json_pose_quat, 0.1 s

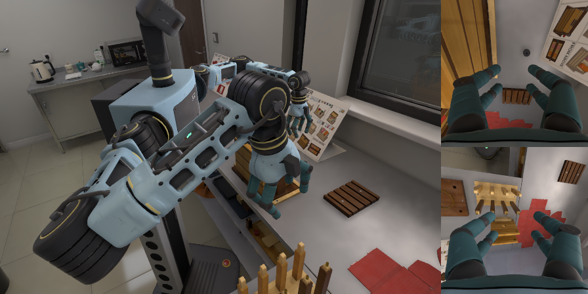R 412 -299 404, 20 15 -97, 64 73 24, 59, tips 18 -38 131, 19 38 131, -19 38 131, -19 -38 131. L 474 315 198, 6 -6 -100, 70 72 0, 42, tips 19 29 131, 19 -29 131, -19 -29 131, -19 29 131. Base. Camera 403 -662 753, -24 81 -54, 97 23 -9
{"right": {"position": [0.412, -0.299, 0.404], "rotation": [0.065, 0.353, 0.927, 0.107], "gripper": 0.059, "thumb": [0.018, -0.038, 0.131], "index": [0.019, 0.038, 0.131], "middle": [-0.019, 0.038, 0.131], "ring": [-0.019, -0.038, 0.131]}, "left": {"position": [0.474, 0.315, 0.198], "rotation": [0.041, 0.377, 0.925, -0.015], "gripper": 0.042, "thumb": [0.019, 0.029, 0.131], "index": [0.019, -0.029, 0.131], "middle": [-0.019, -0.029, 0.131], "ring": [-0.019, 0.029, 0.131]}, "base": [0.000, 0.000, 0.000]}

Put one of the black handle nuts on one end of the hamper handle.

{"right": {"rotation": [0.064, 0.353, 0.927, 0.108], "thumb": [0.018, -0.037, 0.131]}, "left": {"position": [0.507, 0.323, 0.119], "rotation": [0.018, 0.349, 0.937, -0.006]}}
